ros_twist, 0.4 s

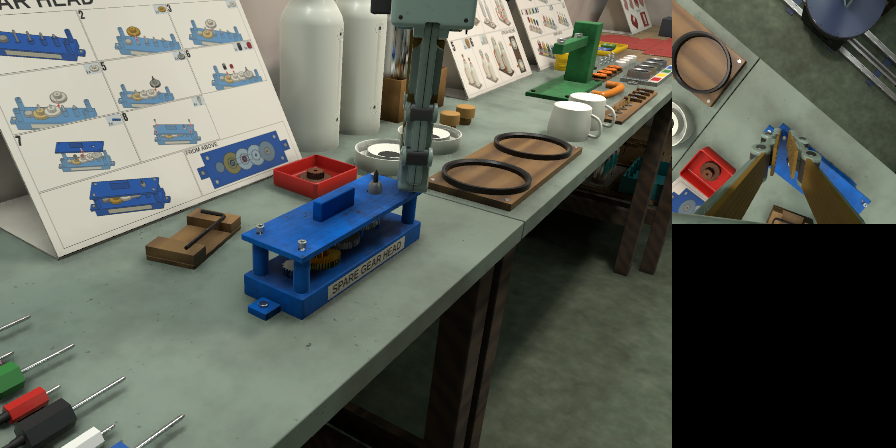R 790 180 92, 0 0 -100, -55 84 0, 14. Base. Camera 464 774 331, 53 -73 -42, -80 -60 4

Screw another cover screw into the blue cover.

twist: {linear: {x: 0.000, y: 0.001, z: 0.008}, angular: {x: 0.00, y: 0.00, z: 0.12}}
gripper: {position: 0.014}
cmd_vel: {linear: {x: 0.000, y: 0.000}, angular: {z: 0.000}}
